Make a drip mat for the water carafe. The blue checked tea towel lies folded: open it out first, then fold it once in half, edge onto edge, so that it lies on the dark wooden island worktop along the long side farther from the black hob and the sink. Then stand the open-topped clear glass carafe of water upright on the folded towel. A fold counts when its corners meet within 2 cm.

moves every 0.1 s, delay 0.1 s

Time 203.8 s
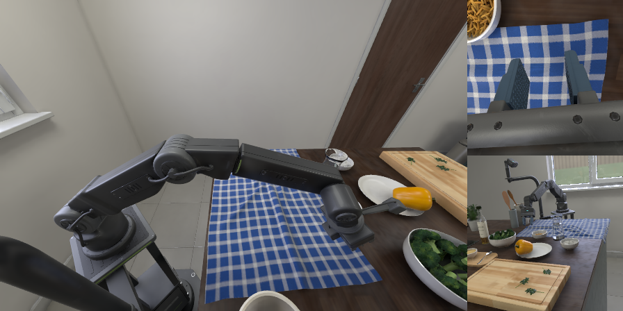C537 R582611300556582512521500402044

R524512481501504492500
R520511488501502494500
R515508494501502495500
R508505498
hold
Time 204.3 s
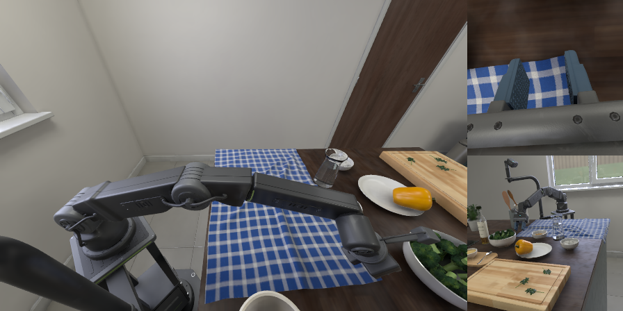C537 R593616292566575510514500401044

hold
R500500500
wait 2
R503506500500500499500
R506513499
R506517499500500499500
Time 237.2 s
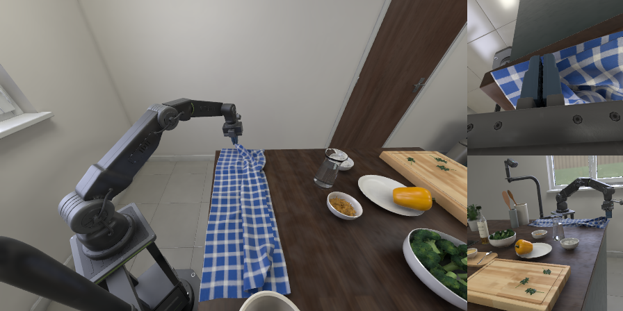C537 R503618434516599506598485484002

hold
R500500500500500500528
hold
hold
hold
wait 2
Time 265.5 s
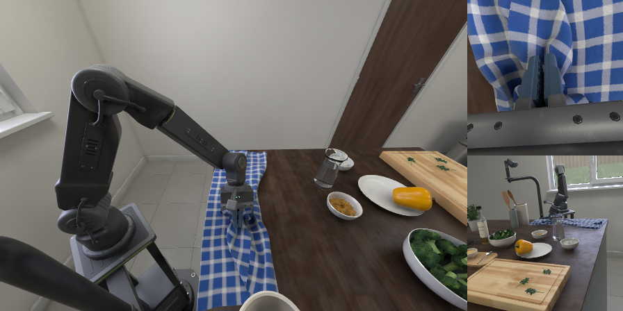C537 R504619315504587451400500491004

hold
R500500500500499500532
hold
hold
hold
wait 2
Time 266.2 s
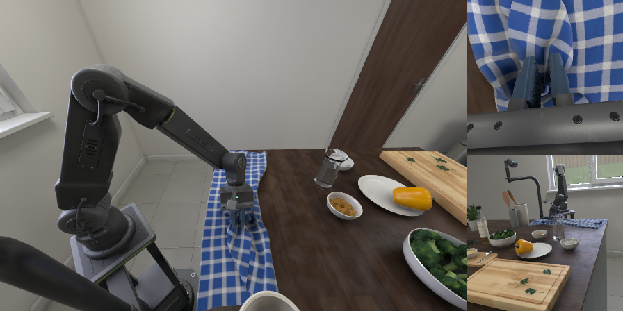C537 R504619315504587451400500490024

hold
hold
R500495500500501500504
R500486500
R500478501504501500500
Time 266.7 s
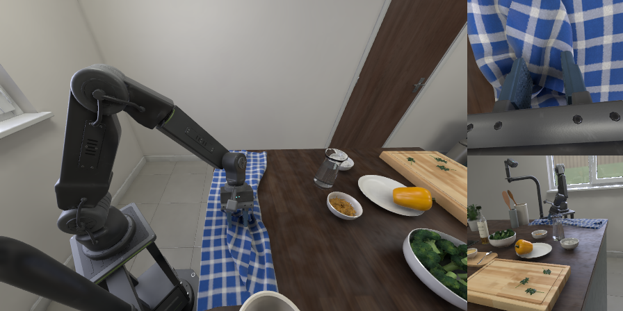C537 R504617315504587451400500491036

R499475502511504500500
R498475502517506500500
R498474502519507500500
R498475502519507500500
R498479503516506500500
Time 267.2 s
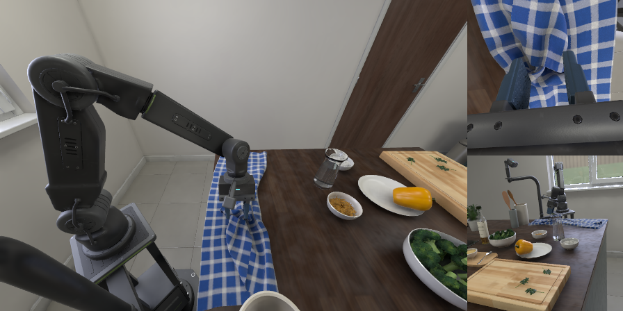C537 R504604316501596473400501500040

R499485502511504500500
hold
hold
hold
hold
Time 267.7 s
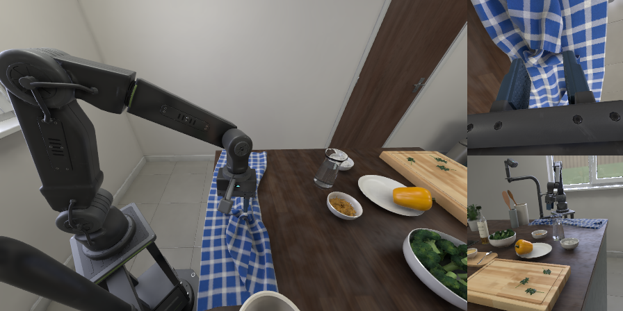C537 R503599316500599486400500505040

R501503495498512504504
R502506491495523508500
R504508489493528510500
R504508490493529510500
R503508490493529510500
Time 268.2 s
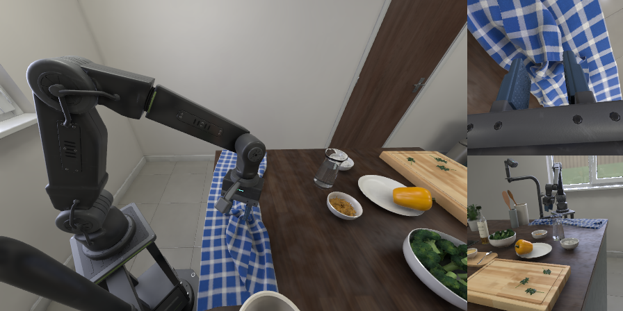C537 R504602312481596481409490541044

R503507490493529509500
R504507491492528509500
R504507491493528510500
R503507491493528510500
R503507491493529509500
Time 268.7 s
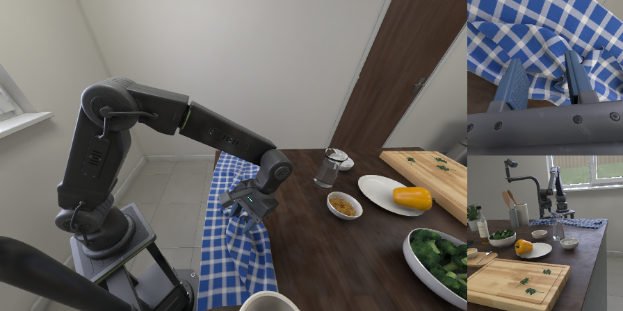C537 R506606308455588486444485582044

R504507492493529509500
R505507492493529509500
R504507493493528510500
R503506495493528510500
R503506497493529509500
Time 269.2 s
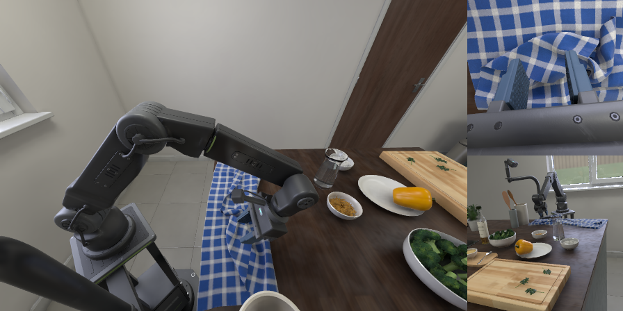C537 R508609304438578503495492600044

R503507497493528509500
R503513496495518506500
R504520494
R503520495500501500500
R501515497
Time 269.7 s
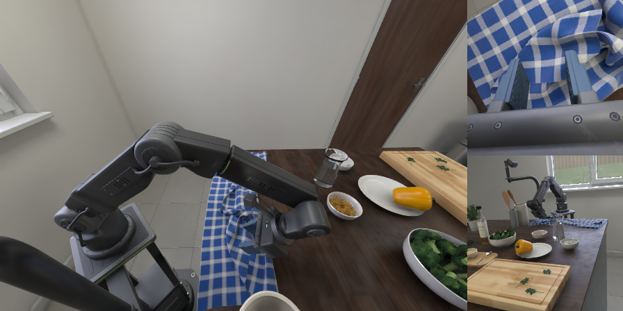C537 R510616302433573515522500597044

R500508500
R500503500
hold
hold
hold
R500506498500502500500
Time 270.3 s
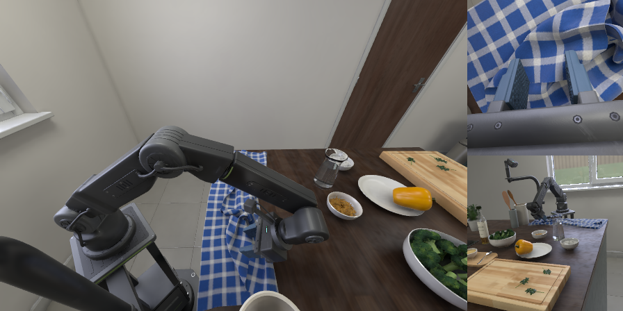C537 R510619301434573515522500597044

R499512496500503500500
R499514497500503500500
R499511499
R500506500
R500503500
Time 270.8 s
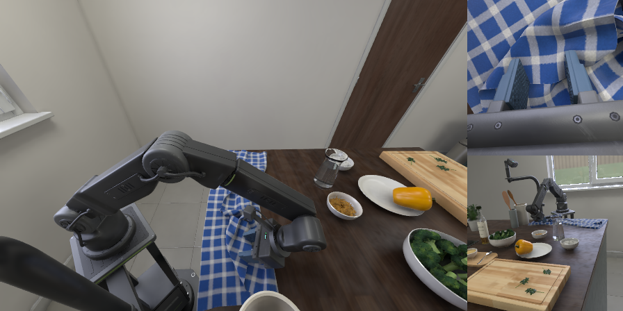C537 R510623300434573518526500597044

hold
R500502500500500500490
R500502500500500500490
R500502500500500500490
R500502500500499500490
R500502501501499500490
R500502501501500500490
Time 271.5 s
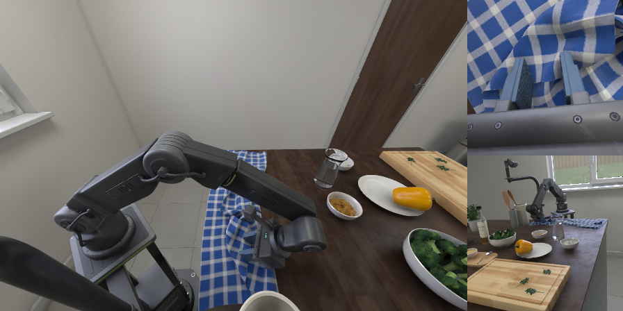C537 R510623300434573517525500597034

R500502500500500499490
R499502501500500499490
R499502501500500500490
R500502501501500500493
R500502501501500500493
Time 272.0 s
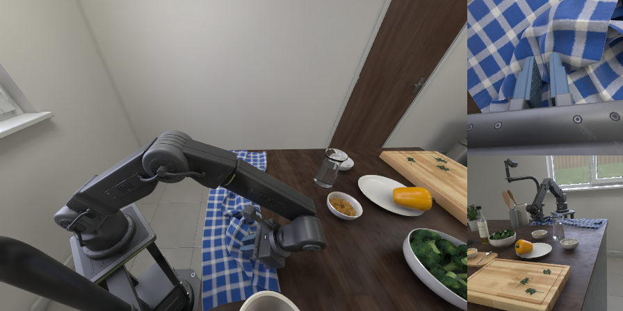C537 R510623300434573517526501597010

hold
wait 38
R500501500
R500495500
R499489500
R499490500
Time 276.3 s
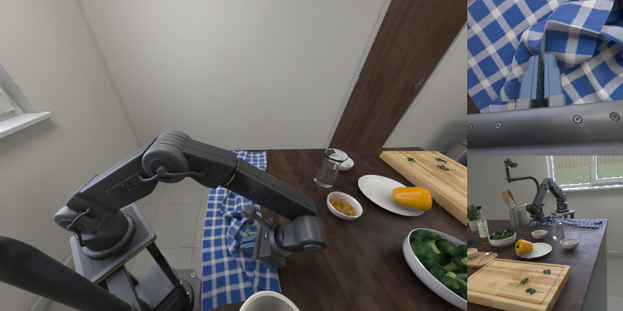C537 R510621300434573518526500597004

R500496500
hold
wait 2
R504494499499500498500
R508487499498500495500
R510483499498500494500
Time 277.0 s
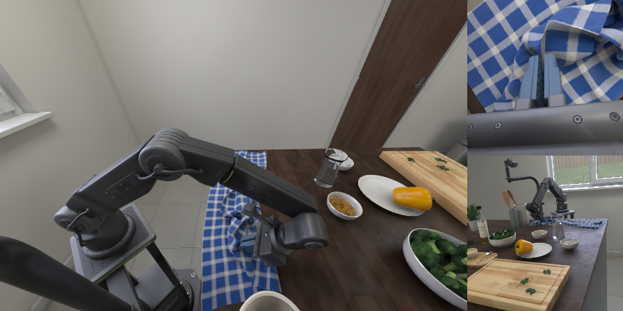C537 R511619300436575517526500597004

R510483498499500494500
R509485498499500495500
R507488498499500495500
R504494499
R501498500
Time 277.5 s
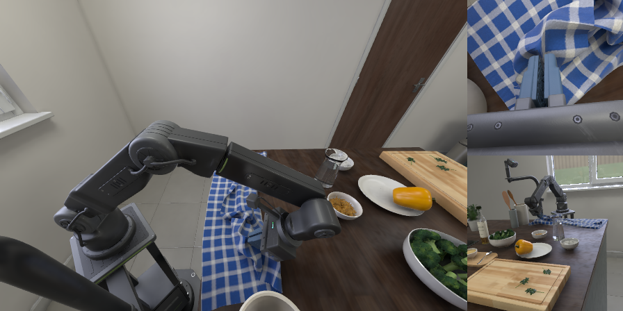C537 R515611299444581515526499597004

hold
hold
hold
R506494498499500497500
R513486495498500494500
R519480493497500491500
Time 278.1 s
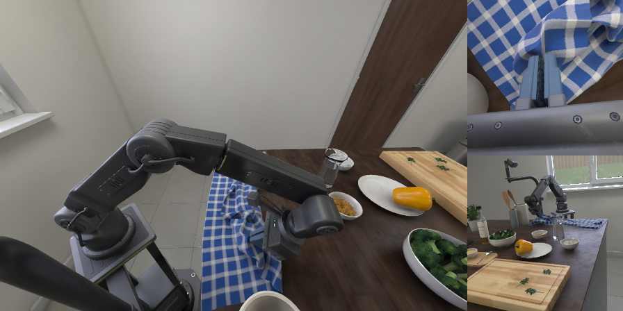C537 R518608299447583514526500597004

R521478492497500489500
R523478491496500487500
R524479491496500486500
R524482491496500486500
R522484491496500486500
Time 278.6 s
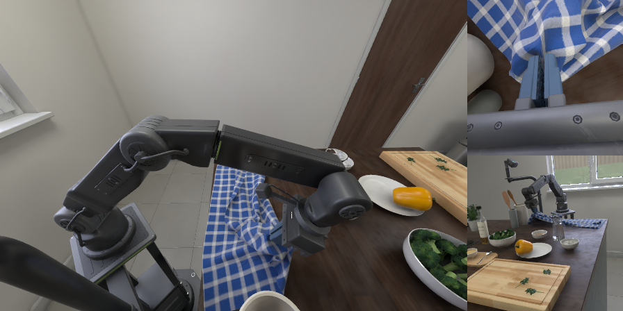C537 R530598294467594509526500597004

R518488492497500488500
R514491495498500491500
R508496497499500495500
hold
R500500500
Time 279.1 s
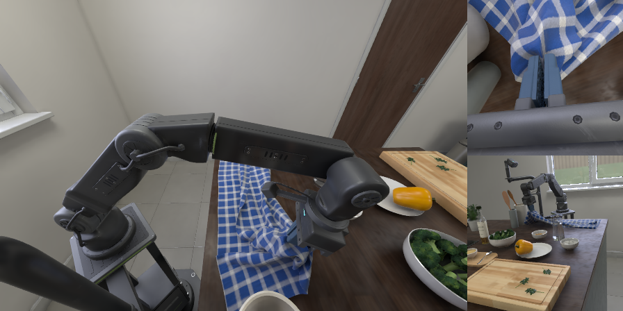C537 R536594292480598506526499597004

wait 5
R506508503
R514516506499500499500
R520522509
R522525510500500498500
R521528511500500498500
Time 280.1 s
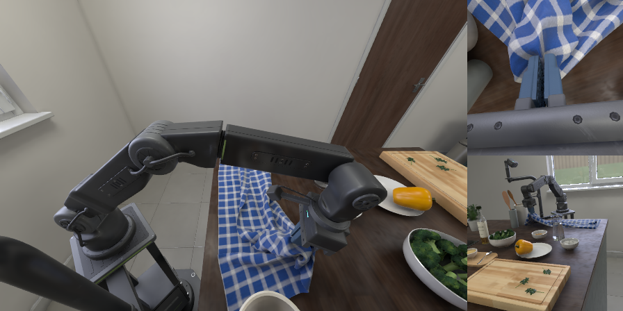C537 R542601295481598505526500597004

R520529511499500498500
R518530511499500498500
R515532510500500497500
R511531509500500497500
R508528508
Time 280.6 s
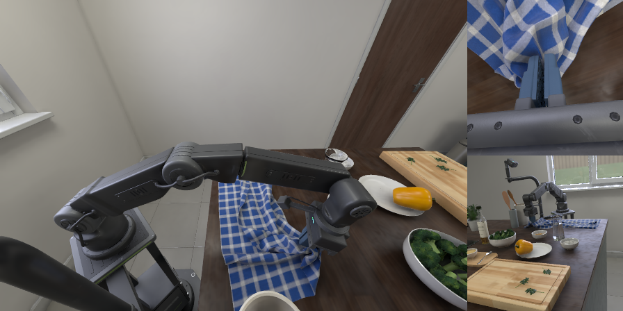C537 R551616300485599504525500597004

R505521506499500499500
R504515503500500499540
R502509502500500499500
hold
hold
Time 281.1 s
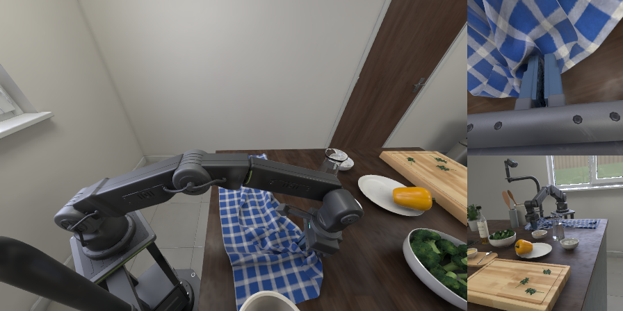C537 R553625303487599504525500597011

hold
hold
hold
hold
R500498500
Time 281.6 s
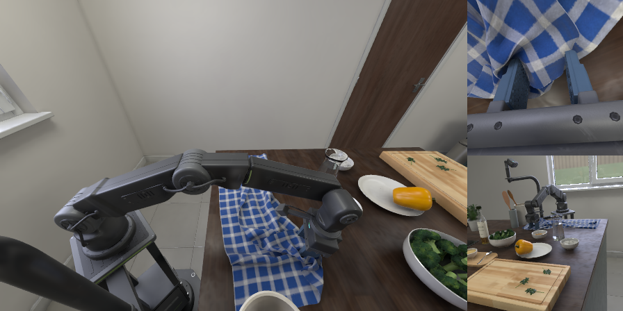C537 R553625303487599504525500597044

R500489500
R500479501500499500500
R501471503500496498500
R502468506499492496500
R502472506499492495500
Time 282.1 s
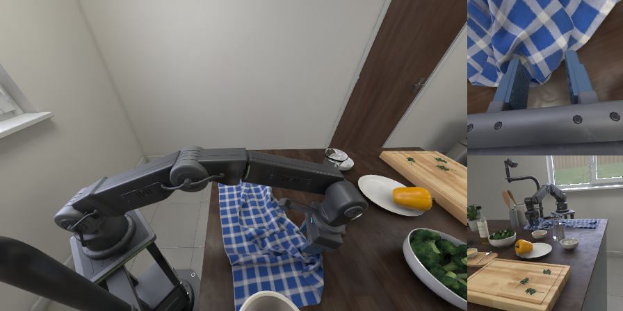C537 R553616303489599503522499598044

R501479505499493496500
R501489502
hold
R500500500
hold
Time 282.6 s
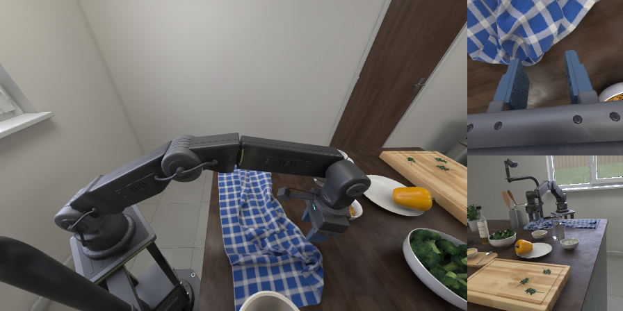C537 R554608305493600501514500599044

hold
R497500501499485502496
R495500502498470505500
R493500502497463507500
R493500502497463507500
R493501503497463507500
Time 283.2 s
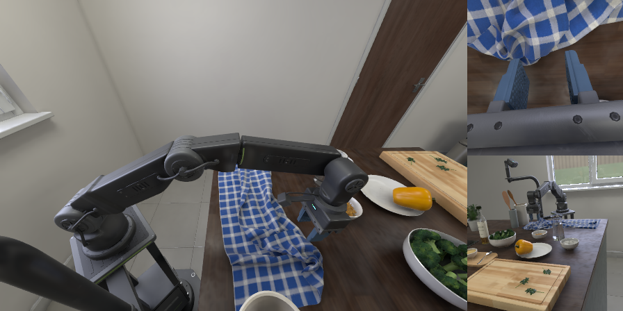C537 R552608306487599494473502596040

R494502503497463507500
R494503503497463507500
R494503502496464506500
R494504502491465505500
R495504502486466504500
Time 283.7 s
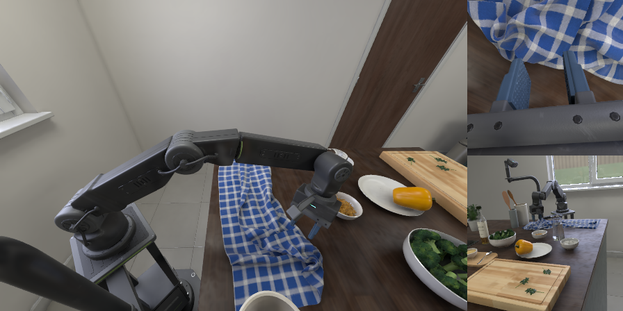C537 R548609307485596477419501559040

R496505502483466503500
R496505502483467503500
R496506503483467503500
R497506503483467502500
R497507504483467502500
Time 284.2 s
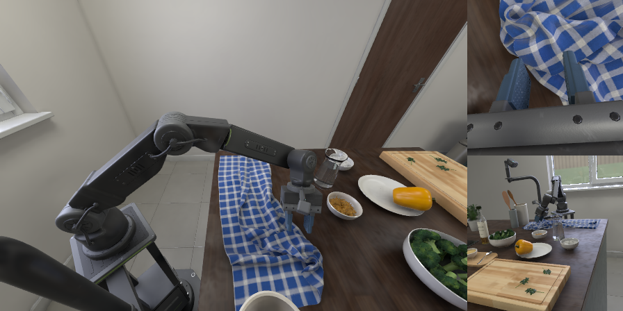C537 R546612308504584445400505500040

R497506505485470502500
R498504504491481502500
hold
hold
hold
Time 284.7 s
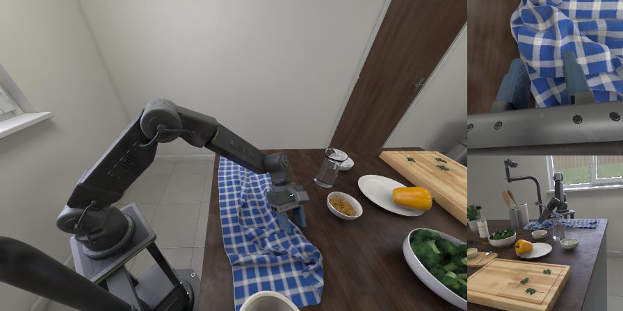C537 R545614310523574436406500465040

hold
R498506496498504499496
R497512494497507499500
R497516494497507499500
R499516496
R500513498499502500500
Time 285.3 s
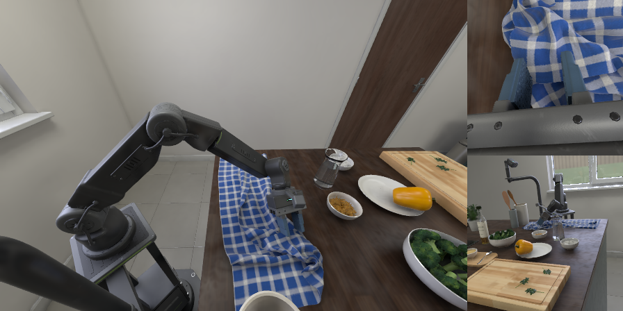C537 R544620308519571432404500473036

R500510500500501500500
R500505500
hold
hold
R500500500500500500490
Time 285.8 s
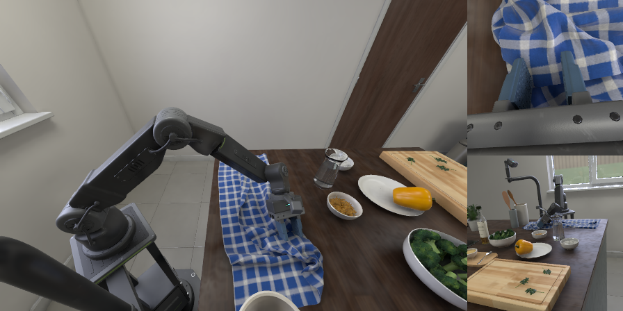C537 R544622308518571432403500474036

R500500500500500500490
R500500500500500500490
hold
R500500500500500500490
R500500500500500500490
R500500500500500500491
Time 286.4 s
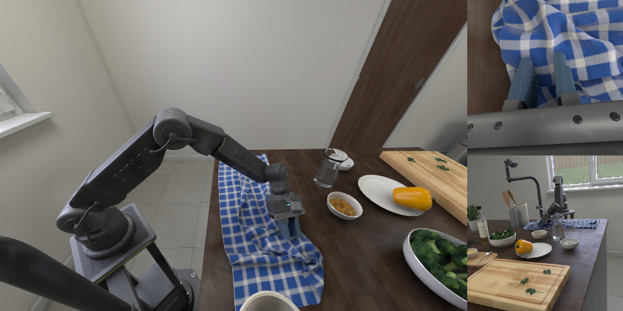C537 R544622308518571432403500474016

R500500500500500500492
hold
R500500500500500500495
hold
hold
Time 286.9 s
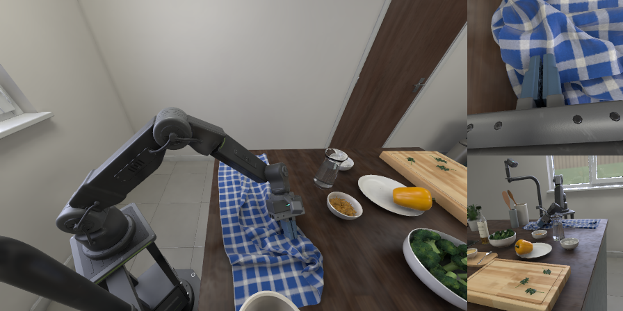C537 R544622308518571432403500474000

hold
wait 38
R500495500
R500490500
R500484500
R500482501
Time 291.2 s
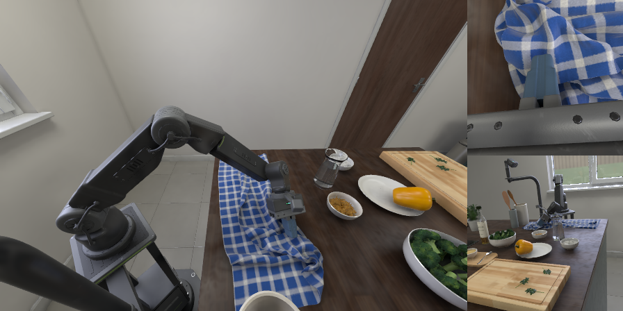C537 R544619308518571432403500474000

R500487501
R500495500
hold
hold
R499497501502510490540
R499493503504520479540
